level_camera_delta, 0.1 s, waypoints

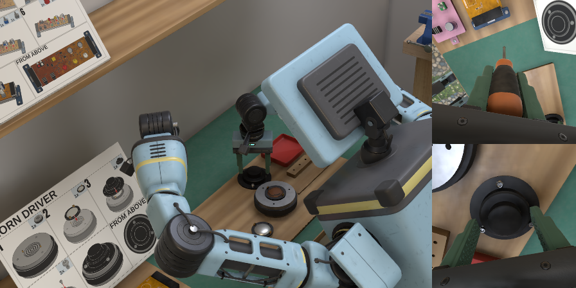R 12 1313 1621, 0 100 1, -100 0 8, 66. L -196 1112 1275, 1 100 -1, -29 2 96, 29. Base. Camera 1360, -4 60 80, 100 7 0

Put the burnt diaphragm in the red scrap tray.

R500448499499500500500 L501500500500500500471 B500500500
